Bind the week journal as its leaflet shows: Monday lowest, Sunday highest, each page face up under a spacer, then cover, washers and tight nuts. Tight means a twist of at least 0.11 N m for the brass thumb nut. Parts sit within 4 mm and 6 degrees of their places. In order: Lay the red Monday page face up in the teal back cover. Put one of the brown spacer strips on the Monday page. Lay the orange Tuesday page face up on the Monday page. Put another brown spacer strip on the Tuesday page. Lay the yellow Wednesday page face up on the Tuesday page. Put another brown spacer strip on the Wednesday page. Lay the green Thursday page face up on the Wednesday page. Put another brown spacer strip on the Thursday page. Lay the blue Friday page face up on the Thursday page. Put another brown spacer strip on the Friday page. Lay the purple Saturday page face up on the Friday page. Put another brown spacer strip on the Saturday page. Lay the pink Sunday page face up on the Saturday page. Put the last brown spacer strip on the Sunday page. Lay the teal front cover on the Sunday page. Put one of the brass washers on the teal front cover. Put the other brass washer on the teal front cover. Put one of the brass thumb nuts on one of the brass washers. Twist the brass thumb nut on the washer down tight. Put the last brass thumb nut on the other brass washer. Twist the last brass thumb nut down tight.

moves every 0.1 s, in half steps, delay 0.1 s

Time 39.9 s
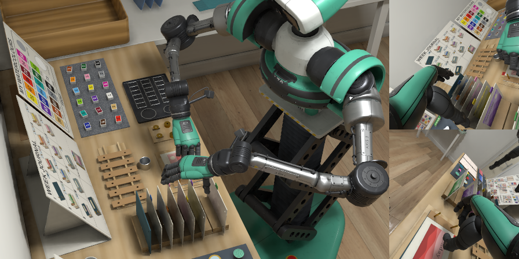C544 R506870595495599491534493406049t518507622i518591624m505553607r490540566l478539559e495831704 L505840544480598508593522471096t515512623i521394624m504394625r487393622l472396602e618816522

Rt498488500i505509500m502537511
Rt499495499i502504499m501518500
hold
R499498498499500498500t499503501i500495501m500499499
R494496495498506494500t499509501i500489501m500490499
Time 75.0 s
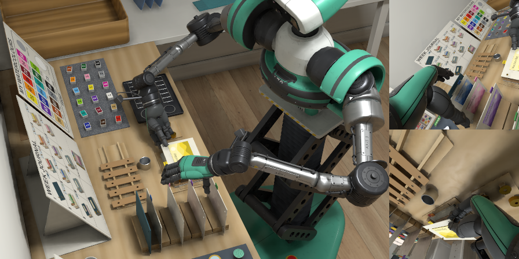C544 R486877617547513413495599512000t515542624i524553625m506554625r490543556l478542551e517841724 L505840544480598508593522471096t515512623i521394624m504394625r487393622l472396602e618816522

R502500499510500500500
R500500497510500500500
R500502497510500500500
R500500497508500501500
hold
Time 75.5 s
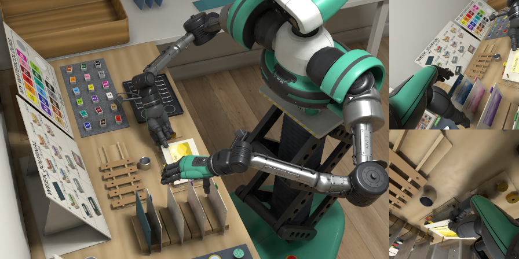C544 R486878616546522414494597521000t515542624i524553625m506554625r490543556l478542551e514840723 L505840544480598508593522471096t515512623i521394624m504394625r487393622l472396602e618816522

hold
hold
R500498500503500500500t501510497i499495498m500495498
R500498500506500501500t501500500i500499500m500499500
R502496499507500503500t500499500i500501500m500501500
Rt500499500i500502500m500502500
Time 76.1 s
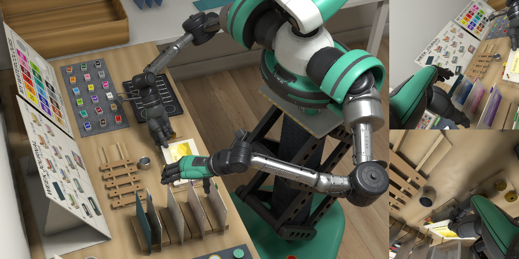C544 R486878616546524415493597524000t515541624i524553625m506554625r490543556l478542551e513840722 L505840544480598508593522471096t515512623i521394624m504394625r487393622l472396602e618816522

R498498504508500504500t500499500i500503500m500503500
R496500508512500503500t500498500i500503500m500503500
R497502507515498504500t500494500i500506500m500505500r500500503l501498502
R501506504516498505500r500499504l500499503
R501506504516500505500i500503500r500498507l501498506
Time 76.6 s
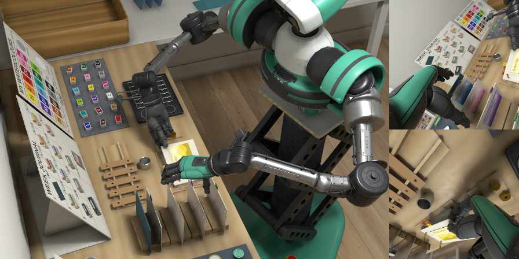C544 R485878617546534418490594533005t515537625i524558625m506559626r490542556l478542551e511838721 L505840544480598508593522471096t515512623i521394624m504394625r487393622l472396602e618816522

R501506504519500506500l500499504
R499508506520500508500r500500504
R497506507520500508500r500500502l500500502
R496502508522500506500r500500502
R494492509525500507500t500499500
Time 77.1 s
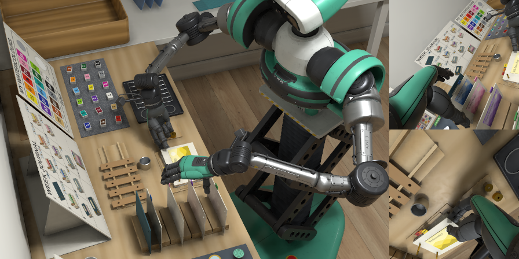C544 R485881619543549424485587548012t515534625i524561625m506561626r490541563l478540557e507837718 L505840544480598508593522471096t515512623i521394624m504394625r487393622l472396602e618816522

R481466508525500507500r500500502l501500501
R469442508525498507500
R467442506522498506500l500500501
R475454503516500505500
R487474502
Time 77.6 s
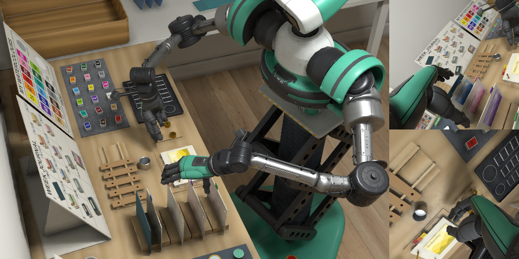C544 R480873622540567437480573565013t515533625i524561625m506561626r490541566l479540559e500835711 L505840544480598508593522471096t515512623i521394624m504394625r487393622l472396602e618816522

hold
hold
hold
Rt500499500i500502501m500499499
Rt499490502i499513503m499493494
Rt499474502i497528503m499482475
